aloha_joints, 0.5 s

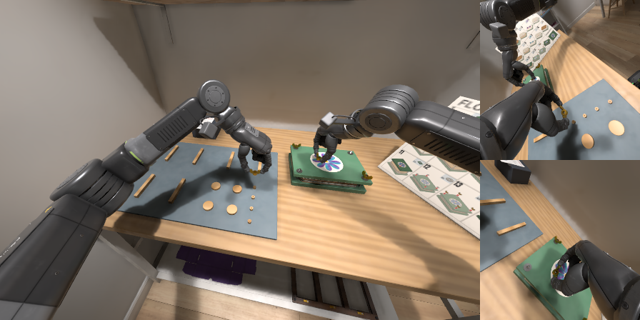R joints 112 57 -88 102 74 -71 42, 581 -257 117, 1 0 -100, 99 11 1, 16, tips 15 26 124, 15 69 125, 7 45 62, -10 43 56, -22 42 51. L joints 93 14 -60 78 101 -85 -37, 513 -45 119, -1 -3 -100, 17 98 -3, 17, tips 15 -24 124, 15 -68 125, 6 -44 63, -10 -42 56, -22 -41 51. Torso joints 169. Base. Head 0 30. Camera 179 -1 438, 76 0 -65, 0 -100 0
[1.625, 0.249, -1.049, 1.356, 1.755, -1.479, -0.645, 0.17, 0.015, -0.024, 0.124, 0.015, -0.068, 0.125, 0.006, -0.044, 0.063, -0.010, -0.042, 0.056, -0.022, -0.041, 0.051, 1.952, 0.988, -1.534, 1.786, 1.290, -1.238, 0.735, 0.17, 0.015, 0.026, 0.124, 0.015, 0.069, 0.125, 0.007, 0.045, 0.062, -0.010, 0.043, 0.056, -0.022, 0.042, 0.051, 0.169, 0.000, 0.000, 0.000, 0.001, 0.517]

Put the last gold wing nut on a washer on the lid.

[1.624, 0.265, -1.041, 1.338, 1.761, -1.495, -0.674, 0.01, 0.016, -0.036, 0.121, 0.016, -0.057, 0.122, 0.006, -0.045, 0.063, -0.011, -0.042, 0.056, -0.021, -0.041, 0.051, 1.922, 0.927, -1.511, 1.622, 1.356, -1.172, 0.531, 0.01, 0.015, 0.038, 0.121, 0.017, 0.058, 0.123, 0.007, 0.044, 0.063, -0.010, 0.043, 0.056, -0.022, 0.042, 0.051, 0.169, 0.000, 0.000, 0.000, 0.001, 0.517]
